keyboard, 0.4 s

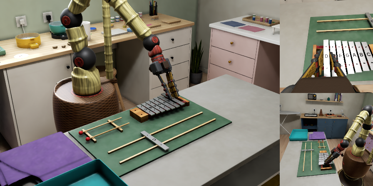R 147 728 1481, 35 81 -46, -80 1 -60, 22. Base. Camera 789, -1 44 90, 100 1 0

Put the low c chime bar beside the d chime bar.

> r3 s2 z14
